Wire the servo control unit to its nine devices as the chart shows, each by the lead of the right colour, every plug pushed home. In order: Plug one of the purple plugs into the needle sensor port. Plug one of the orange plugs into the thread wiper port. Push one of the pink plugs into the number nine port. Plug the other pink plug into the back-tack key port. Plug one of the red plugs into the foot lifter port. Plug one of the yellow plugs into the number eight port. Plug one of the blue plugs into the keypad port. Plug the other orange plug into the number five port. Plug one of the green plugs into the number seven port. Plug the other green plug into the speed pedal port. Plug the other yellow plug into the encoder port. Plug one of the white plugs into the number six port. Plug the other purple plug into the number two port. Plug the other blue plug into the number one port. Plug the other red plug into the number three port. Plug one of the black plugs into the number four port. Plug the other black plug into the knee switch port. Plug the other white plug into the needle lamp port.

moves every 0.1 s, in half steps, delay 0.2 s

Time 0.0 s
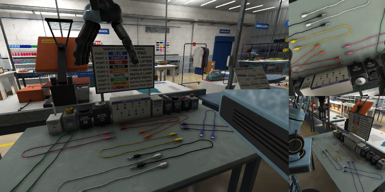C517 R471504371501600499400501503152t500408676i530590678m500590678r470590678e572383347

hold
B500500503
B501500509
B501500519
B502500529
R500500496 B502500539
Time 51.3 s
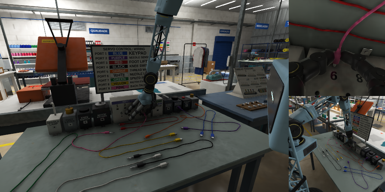C517 R502598465486595527411500454007t500485674i530616664m500514677r470617663e537426405

Ri500492505r500492505
Ri500492505r500492505
Ri500492505r500492505
Ri500492505r500492504
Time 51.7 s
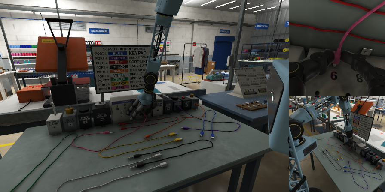C517 R502598465486595527411500454007t500485674i530607670m500514677r470607670e537426405

Ri500509495r500509494
Ri500516490r500516490
Ri500515489
Ri500509493r500514489
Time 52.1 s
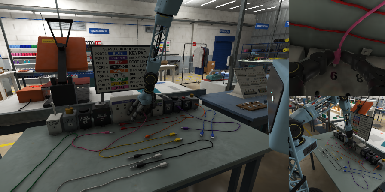C517 R502598465486595527411500454007t500485674i530611668m500514677r470611668e537426405

Ri500506495r500510491
hold
Ri500506495
Ri500506495
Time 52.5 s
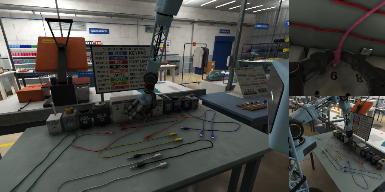C517 R502598465486595527411500454007t500485674i530619662m500514677r470624658e537426405

hold
hold
R498500502
R497500508
R494498513
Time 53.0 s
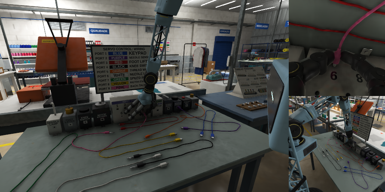C517 R502598465486595527411500454007t500485674i530623658m500514677r470626655e537427405

R492498519
R491498521
R491498525
R493500521
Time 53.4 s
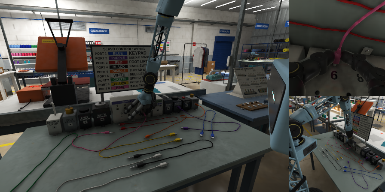C517 R502598466486595527411500454006t500485674i530623658m500515677r470626655e539427407

hold
hold
R498494500t500501500i500501499m500482493r500498502
R503488490502502500500t500507497i500498502m500483493r500495504
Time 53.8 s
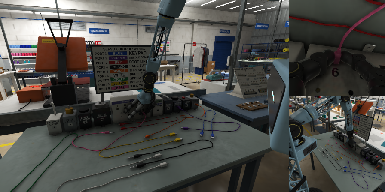C517 R501598468486595527411500454006t500485674i530623658m500515677r470626655e541428409

R507474475t500516493i500494505m500471485r500493506
R515460458500502500500t500520490i500491507m500469483r500493506
R522456435496504499500t500520491i500491507m500471485r500492506
R521466421496510497500t500513495i500494504m500481491r500492506
